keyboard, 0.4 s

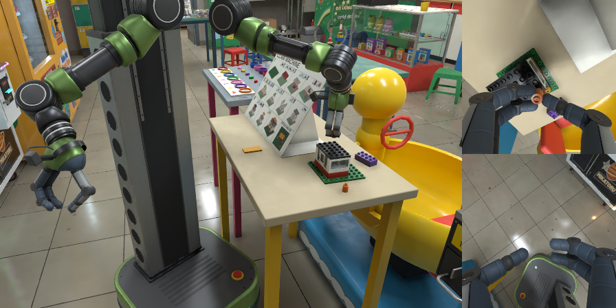R -366 422 575, -9 91 -41, -95 4 30, 30, tips 0 -24 130, 12 23 131, -12 23 131. L 302 439 947, -2 100 -6, 45 6 89, 5, tips 0 12 129, 12 -13 132, -12 -8 130. Base. Camera 542, -2 46 89, 100 3 0

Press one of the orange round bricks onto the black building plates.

L> f3 w1 x5
